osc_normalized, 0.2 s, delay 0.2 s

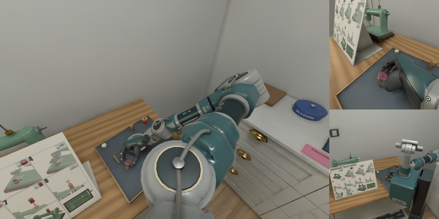R 274 -347 42, 19 57 -80, 96 -27 3, 25, tips 16 26 125, 23 65 126, 7 67 125, -10 41 58, -21 40 53. Base. Head -80 43. Camera 64 -87 628, 13 -72 -68, -99 -17 0

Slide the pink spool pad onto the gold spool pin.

[-0.001, 0.000, 0.109, 0.000, 0.000, 0.000, 0.79, 0.000, 0.000, 0.000, 0.003, -0.007, -0.002, 0.000, 0.000, 0.000, 0.000, 0.000, 0.000, -0.003, 0.006, -0.006, 0.000, 0.000, 0.000, 0.000, 0.000]
